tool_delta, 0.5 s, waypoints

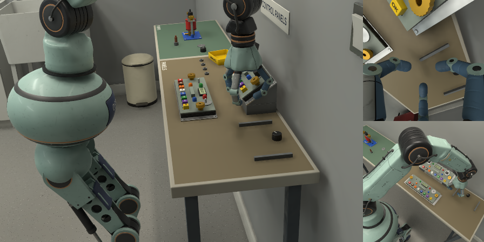R 130 466 1076, 0 100 0, 55 0 -83, 50, tips 0 -33 134, 29 16 133, -29 16 134. Base. Camera 542, -3 43 90, 100 7 0

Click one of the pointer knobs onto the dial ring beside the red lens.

R511604533499499418501t500500500i500500500m499500500 B500500500
